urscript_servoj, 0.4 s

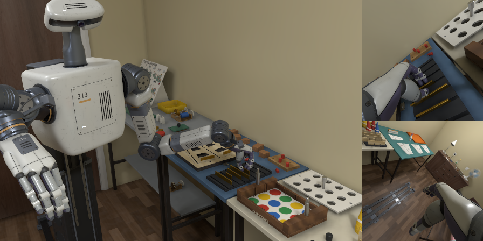R joints 35 80 -6 126 -103 89 -143, 444 -368 369, 0 0 -100, 100 0 0, 96, tips 15 -12 123, 21 106 124, 4 106 125, -13 107 122, -28 104 102. L joints -10 16 28 114 -11 -85 48, 367 534 32, 2 5 -100, -32 -95 -6, 12, tips 15 -33 124, 24 -60 125, 6 -61 125, -10 -40 66, -21 -39 60. Torso joints 727. Base. Camera 1075 -665 751, -62 71 -34, 76 65 -5
servoj([0.6148, 1.3962, -0.1111, 2.2052, -1.7953, 1.5605, -2.4997]) # right
rq_move(0) # right
set_thumb([0.015, -0.012, 0.123]) # right
set_index([0.021, 0.106, 0.124]) # right
set_middle([0.004, 0.106, 0.125]) # right
set_ring([-0.013, 0.107, 0.122]) # right
set_little([-0.028, 0.104, 0.102]) # right
servoj([-0.1812, 0.2708, 0.4854, 1.9944, -0.1978, -1.4763, 0.8451]) # left
rq_move(222) # left
set_thumb([0.015, -0.033, 0.124]) # left
set_index([0.024, -0.060, 0.125]) # left
set_middle([0.006, -0.061, 0.125]) # left
set_ring([-0.010, -0.040, 0.066]) # left
set_little([-0.021, -0.039, 0.060]) # left
set_torso([0.727])
set_base([0.000, 0.000, 0.0000])

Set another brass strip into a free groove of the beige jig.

servoj([-0.1825, 0.2698, 0.4855, 1.9953, -0.1990, -1.4743, 0.8461]) # left
rq_move(244) # left
set_thumb([0.015, -0.037, 0.124]) # left
set_index([0.024, -0.055, 0.125]) # left
set_middle([0.006, -0.057, 0.125]) # left
set_ring([-0.010, -0.040, 0.065]) # left
set_base([0.000, 0.000, -0.0003])
